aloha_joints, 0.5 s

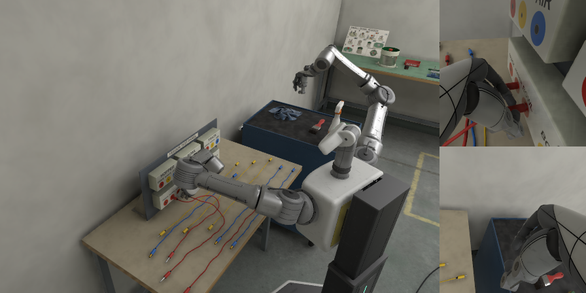R joints 104 87 -64 88 -88 89 -134, 594 -354 463, 5 16 -98, 96 -29 0, 9, tips 17 32 122, 18 69 124, 6 47 80, -10 43 72. L joints 90 59 -100 97 -119 96 4, 648 358 79, 57 18 -80, 37 -93 5, 0, tips 18 -38 122, 19 -60 123, 7 -49 68, -11 -46 60. Torso joints 653. Base. Camera -469 951 1171, 67 -50 -54, -59 -80 1
[1.565, 1.032, -1.738, 1.700, -2.080, 1.684, 0.070, 0.00, 0.018, -0.038, 0.122, 0.019, -0.060, 0.123, 0.007, -0.049, 0.068, -0.011, -0.046, 0.060, 1.811, 1.510, -1.110, 1.529, -1.543, 1.555, -2.331, 0.09, 0.017, 0.032, 0.122, 0.018, 0.069, 0.124, 0.006, 0.047, 0.080, -0.010, 0.043, 0.072, 0.653, 0.000, 0.000, 0.000]

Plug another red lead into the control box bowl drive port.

[1.563, 1.026, -1.736, 1.668, -2.084, 1.671, 0.047, 0.00, 0.022, -0.074, 0.103, 0.026, -0.029, 0.099, 0.007, -0.049, 0.068, -0.011, -0.046, 0.061, 1.810, 1.504, -1.112, 1.523, -1.545, 1.554, -2.332, 0.09, 0.017, 0.033, 0.122, 0.018, 0.069, 0.123, 0.006, 0.047, 0.080, -0.010, 0.043, 0.072, 0.653, 0.000, 0.000, 0.000]
